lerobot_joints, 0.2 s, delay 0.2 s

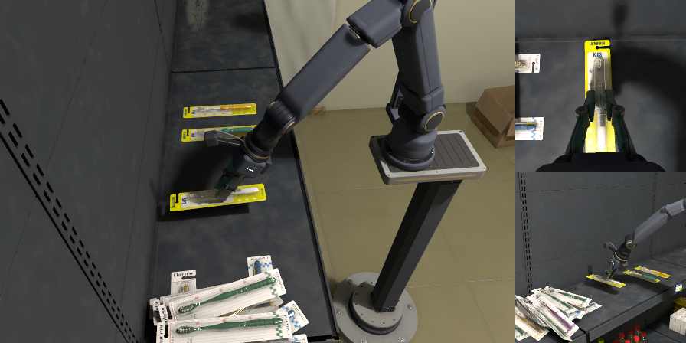R joints -21 20 -1 112 -29 18 43, 589 131 71, 54 2 -84, 4 -100 0, 16. Camera 562 737 769, -6 -68 -73, -100 9 0
{"j1.pos": -20.7, "j2.pos": 20.5, "j3.pos": -1.4, "j4.pos": 111.8, "j5.pos": -29.2, "j6.pos": 18.3, "j7.pos": 43.1, "grip.pos": 17}

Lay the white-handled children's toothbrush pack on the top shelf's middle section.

{"j1.pos": 1.5, "j2.pos": 16.8, "j3.pos": 7.2, "j4.pos": 119.1, "j5.pos": -22.4, "j6.pos": 11.4, "j7.pos": 24.4, "grip.pos": 8}
